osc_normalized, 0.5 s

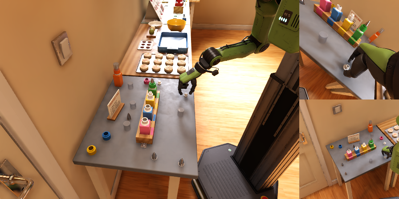R 317 -242 28, 0 0 -100, 98 -22 0, 19, tips 15 23 125, 15 71 125, 6 44 75, -10 40 66. Base. Camera 698 462 657, -19 -73 -65, -96 27 -2

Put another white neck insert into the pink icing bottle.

[0.000, 0.000, -0.018, 0.000, 0.002, 0.010, 0.88, 0.001, 0.047, 0.000, 0.001, -0.046, 0.001, 0.000, 0.000, 0.000, 0.000, 0.000, 0.000, 0.000, 0.000, 0.000]
